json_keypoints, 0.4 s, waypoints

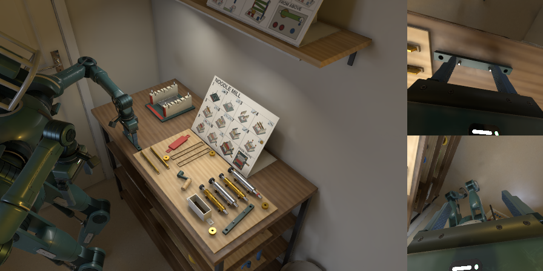R 281 -266 1114, -1 0 -100, -26 -97 0, 110. L 362 277 826, 0 0 -100, -50 87 0, 79. Base. Camera 576 -932 1854, 9 75 -65, 99 -12 0
{"right": {"points": [281.9, -266.0, 1234.1, 297.9, -202.9, 1114.1, 264.5, -328.6, 1114.1]}, "left": {"points": [361.4, 277.5, 946.3, 336.7, 320.4, 826.2, 386.4, 234.5, 826.3]}, "base": [0.0, 0.0, 0.000]}

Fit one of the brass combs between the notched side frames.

{"right": {"points": [282.4, -266.1, 1233.8, 298.4, -203.1, 1113.8, 265.0, -328.7, 1113.8]}, "left": {"points": [361.5, 276.2, 967.0, 336.6, 319.4, 847.1, 386.5, 233.6, 846.9]}, "base": [0.1, -0.1, 0.000]}
